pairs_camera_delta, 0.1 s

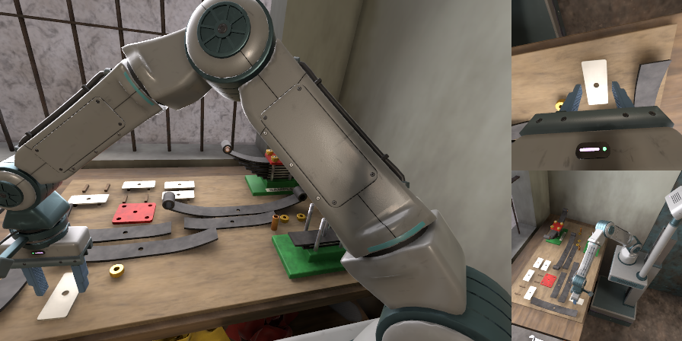R -358 213 451, -11 89 44, -98 -1 -21, 57. Base. Camera 462, 11 -89 -44

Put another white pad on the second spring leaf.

position x=+0 y=+7 z=+4 | base forward=+0 left=+0 turn_left=+0.0
